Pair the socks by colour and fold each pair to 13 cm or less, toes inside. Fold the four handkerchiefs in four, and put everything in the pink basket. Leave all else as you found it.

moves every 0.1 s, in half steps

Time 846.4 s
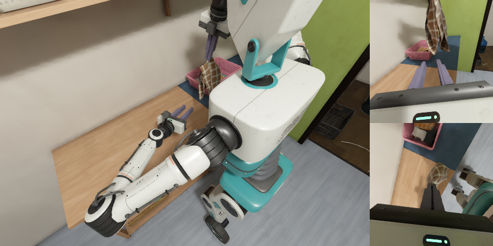C549 R518594430482597515575524439003e595548453 L493645405547523585587500451033e440614276

R500498500502522500500 L527498521500492500500
R500500500500522500500 L525496519500492500500
R500500500500522500500e501480484 L521496517500494498500e475466547
R500500500500520500500e507472476 L515502513500494500500e484476537
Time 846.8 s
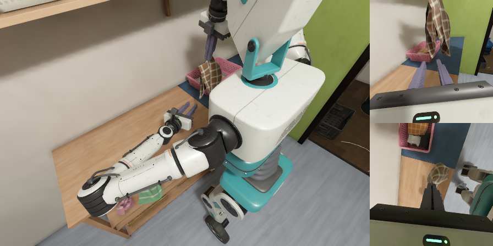C549 R518594430485597519564524427003e595543449 L498644409543522588590499456033e434607286

R500498498500512500500
hold
hold
hold
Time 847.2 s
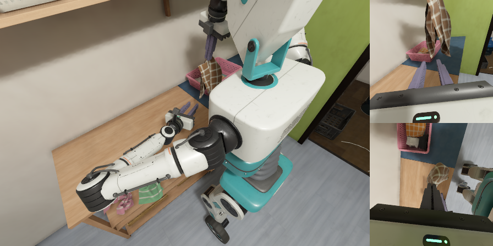C549 R518594430486597519561524425003e595541447 L498644409542522588590500457033e433606288

L500500500
hold
hold
hold
hold
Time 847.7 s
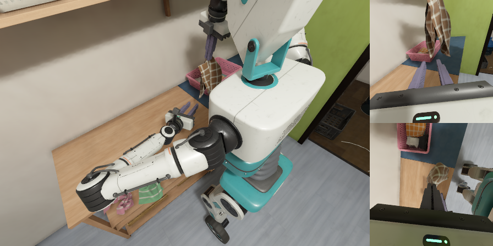C549 R518594430486597519562524425003e595541447 L498644409542522588590500457033e433606288

hold
hold
hold
L511504515500498500500
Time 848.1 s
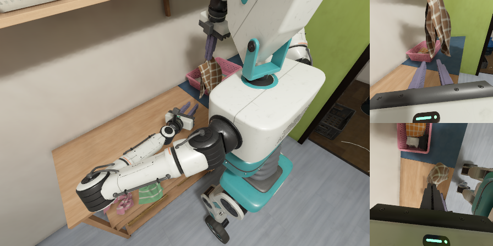C549 R518594429486597519562524425003e595541447 L499644409542522588590500457033e433606288

L522506531500498500503
L524508537500498500500
L520508533502498500505
R500500500 L518508531
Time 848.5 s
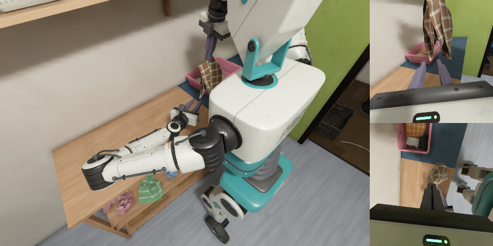C549 R518594430486597519562524425003e595541447 L504646417540521589591500459038e431606302

L518508529
L517506527
L513506525500498498500
L513504525
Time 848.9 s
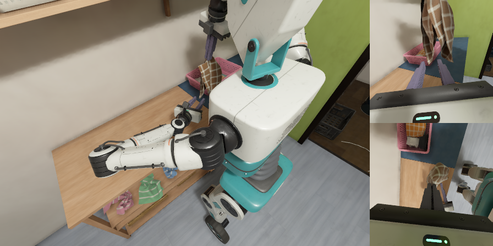C549 R518594430486597519562524425003e595541447 L507647423540521589591500459038e430608311

L513504525500500500500
L511506523
L509506523
L507504520
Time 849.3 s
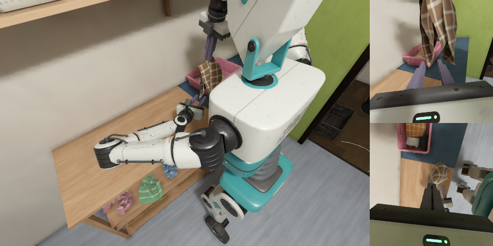C549 R518594430486597519562524425003e595541447 L510648428540521589591500459038e431609319

L505504516
L501502510
hold
L500500500
hold
L502500500500500500492
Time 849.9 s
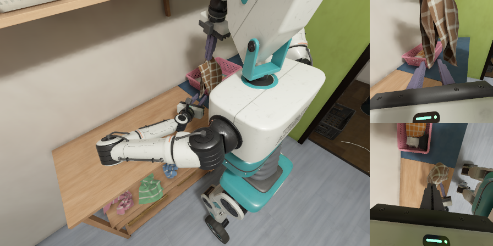C549 R518594430486597519562524425003e595541447 L510649430540521589591500459038e431609322

L502500506
L503500510
L502500508
hold
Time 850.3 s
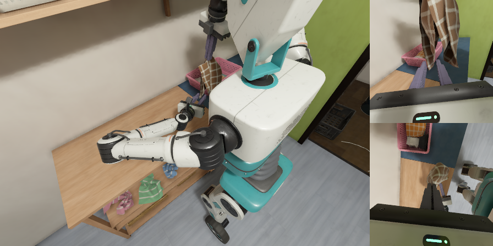C549 R518594430486597519562524425003e595541447 L510649432540521589591500459030e432609323

hold
L500498500500500500492
hold
hold
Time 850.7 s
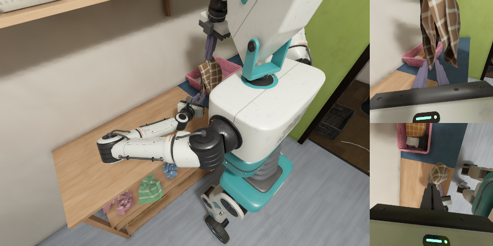C549 R518594430486597519562524425003e595541447 L510649432540521589591500459022e432609323

L500502500500500500490
hold
L500500500
hold
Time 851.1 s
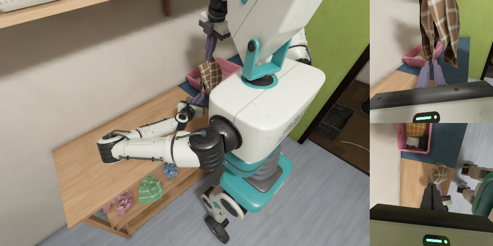C549 R518594430486597519562524425003e595541447 L510649432540521589591500459012e432609323

L500500500500500500494
L500500500500500500494
L500500500500500500495
hold
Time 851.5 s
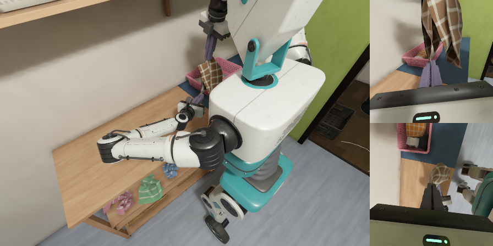C549 R518594430486597519562524425003e595541447 L510649432540521589591500459002e432609323

hold
hold
hold
hold
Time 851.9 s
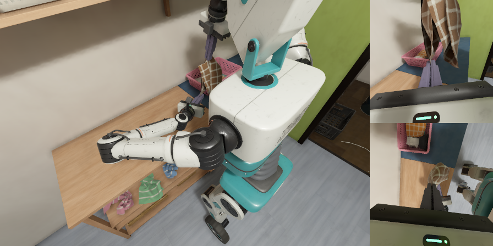C549 R518594430486597519562524425003e595541447 L510649432540521589591500459002e432609323

hold
hold
hold
hold
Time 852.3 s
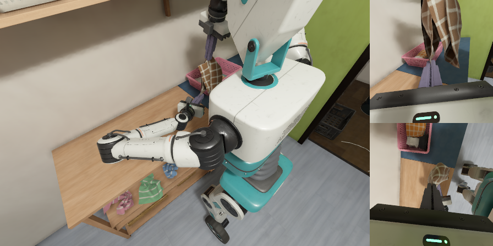C549 R518594430486597519562524425003e595541447 L510649432540521589591500459002e432609323

hold
hold
hold
hold
hold
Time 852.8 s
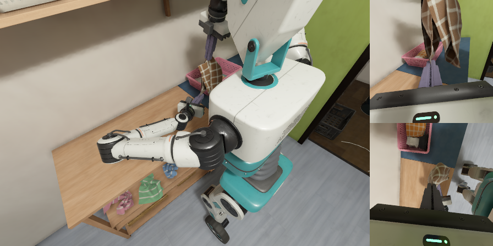C549 R518594430486597519562524425003e595541447 L510649432540521589591500459002e432609323

R498502500500488502500 L489498489496502502500
R496504498500474502500 L477496479490506505500
R496504496500468502500 L473492475488508505500
R498504498498466502500 L473490475490508505500
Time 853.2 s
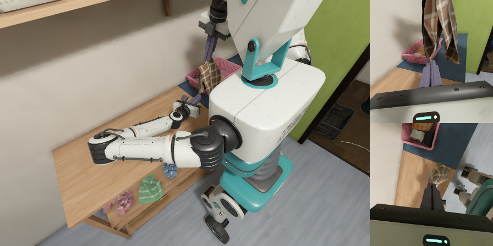C549 R517595429481597516574525438003e596544449 L506647427543528586589500455002e430601319

R498506498498466502500 L473490475490508507500
R496508498500468502500 L473488477488508507500
R496508496500468502500 L473486477488508505500e501430480
R496508496500468500500 L475486475488508505500e505434478
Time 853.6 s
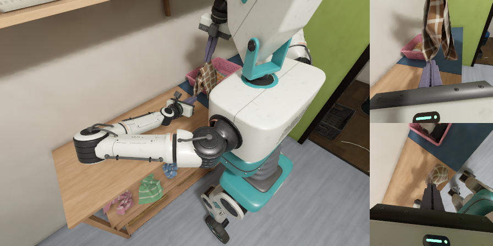C549 R517596429477597510586525456003e598548453 L501645422546536581587500450002e429588313

R496508498498468500500 L473486475490506507500e507444474
R496508498498468502500 L475484475488506507500
R496510498502466504500 L475482475485508509500
R496512496504464504500 L473482475485510511500
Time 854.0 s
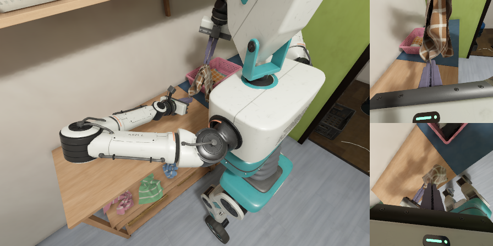C549 R516598428473596504595527482003e599553456 L494641416548548574584501445002e431576307

R494512496504464504500 L473478475483510511500e513456475
R494514496504466504500 L475474475483510511500e513464475
R496516496504466504500 L475472475483508513500e511472475
R496516496504466504500 L477470475485508513500e509482474
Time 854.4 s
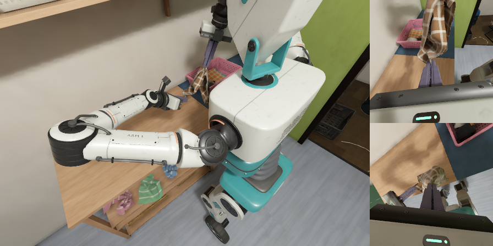C549 R515601427470595499595530509003e600557459 L488635410547561564580501440002e434568301

R494516496504464504500 L477468475485510511500e507488480
R494518496504464504500 L477468475483510511500e507492486
R494518496504466506500 L479466479483510511500e504494494
R494518496506466506500 L483466479483510513500e504492502
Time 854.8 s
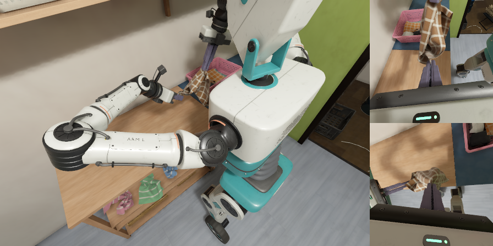C549 R514605426467594493588533535003e601562461 L483628405546572552575500434002e436566297

R492520496506466508500 L483466481483506517500e506482506
R490520493505466510500 L483466483485504521500
R492520494507466512500 L485462483485504523500
R492522492507466512500 L487460483485504523500
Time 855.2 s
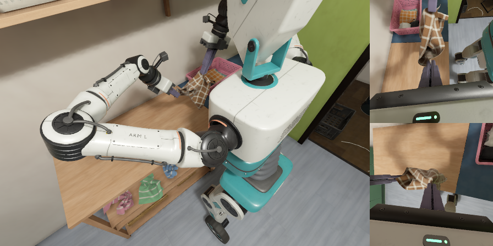C549 R512610425462592489573537558003e602567463 L480619401535584542573504431002e438559299

R490524491507466512500 L487460485487504523500
R488524491507468512500e508520506 L489460485487504523500
R488522491505468510500e506518504 L489460487485502523500
R490522491505468510500 L491464489485502521500e533452522
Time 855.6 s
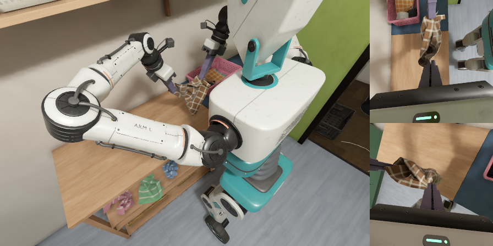C549 R509615423458589483552539576003e604572464 L477611398520593532570509429002e444549303

R492514496504480508500 L494478494491502514500e521470513
hold
hold
hold
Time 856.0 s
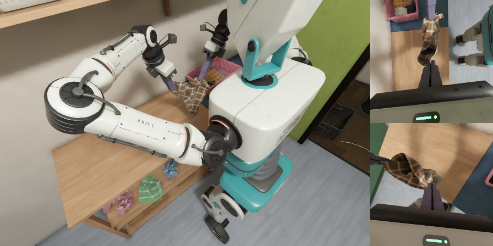C549 R508616422457588482547539579003e604574465 L477609397516594529569510429002e447545305

hold
hold
hold
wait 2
R496510496504486504500 L498486496493502510500
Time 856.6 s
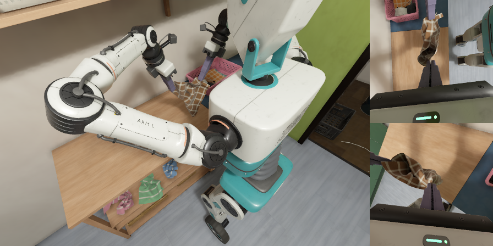C549 R508616422457588482547539579003e604574465 L477609397516594529569510429002e446546305

R490520491505472510500 L494470494487504519500
R487524489507468514500 L496464494487504521500
R485522489507472516500 L496466494487502519500e518480529
R483522485507474516500 L494466494487502517500
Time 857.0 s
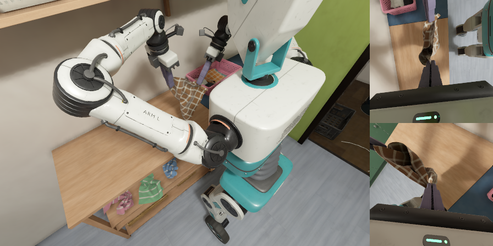C549 R506621420453585477525538589003e604579466 L476602396503598520566513426002e451540310

R481524485507474516500 L494466494487504517500
R481526485507474518500 L498464496489504517500
R483524485505474518500 L498468496489502517500
R483520487505472516500 L498472496489502517500
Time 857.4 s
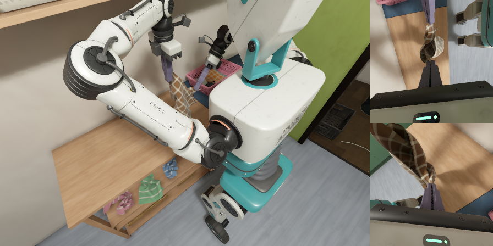C549 R502627417447580471502535594002e605585467 L475594395490599511562515423002e457535316

R485518489507472516500 L498476498489502517500
R488512491507474516500 L498482498487504515500
R494508496507476516506 L498490498489504515500
R496504500503484512500 L500496500493502510500
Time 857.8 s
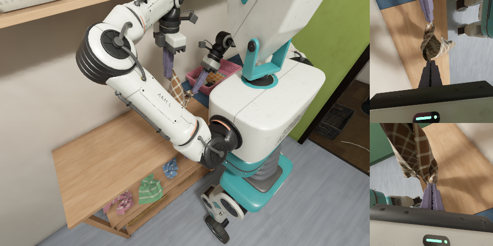C549 R499629415444575464478529593002e605590467 L474590394478598503558515420002e463531322

R500502500502490506513
R500500500502494504500
R500500498500496504521
R500500498500494504500
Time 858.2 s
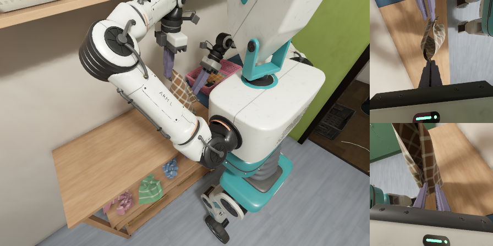C549 R499630415443573462472527592023e607592467 L474590394477597502558515420002e464530323

R500500500500494506500
R502500502499494514500
R506504504499490522500
R510508507498488528500
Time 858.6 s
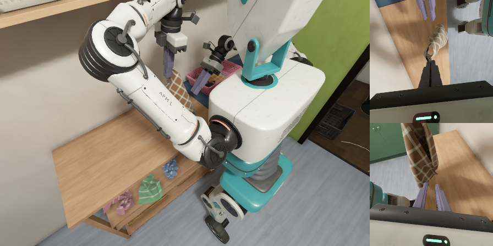C549 R499630415439567458464524590023e612596467 L474590394477597502558515420002e464531323

R512510509496490528500
R515512511496490528500
R519516515496490528500
R523518517496490528500
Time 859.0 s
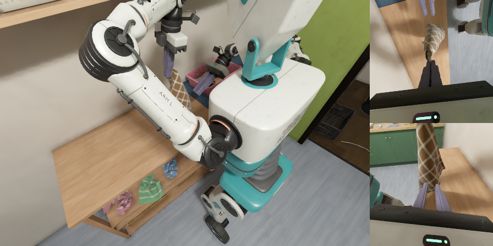C549 R503633418429551451452517586023e625603462 L475590394477597502558515420002e464531323

R525520519498488528500
R527524521498488528500
R529526524498490528500
R531526526498490530500
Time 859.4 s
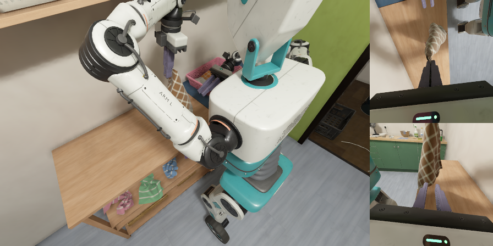C549 R509638422424535445443507582023e635608457 L475590394477597502558515420002e464531323

R531524526498490528500
R519516515499494516500
hold
R500500500
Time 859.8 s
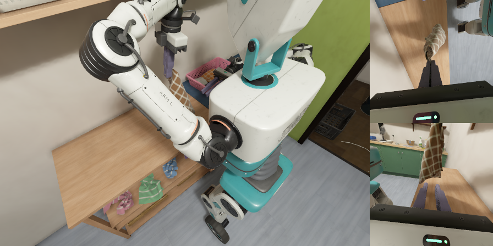C549 R513641426423524441439500579023e638611454 L475590394477597502558515420002e464530323

hold
R500500500
hold
hold
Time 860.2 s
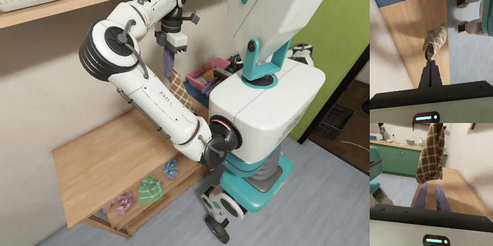C549 R513641426423524441439500579023e638611454 L475590394477597502558515420002e464530323

hold
R500500500500500502500
hold
hold
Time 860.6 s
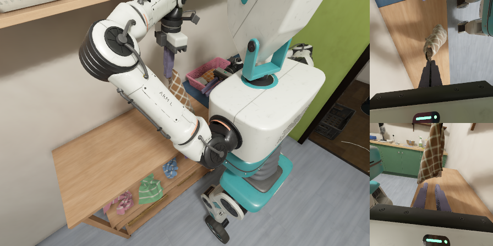C549 R513641426423524441439500579023e638611454 L475590394477597502558515420002e464531323

hold
hold
hold
hold
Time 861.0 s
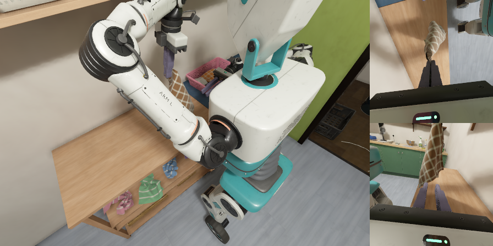C549 R513641426423524441439500579023e638611454 L475590394477597502558515420002e464531323

hold
hold
hold
hold
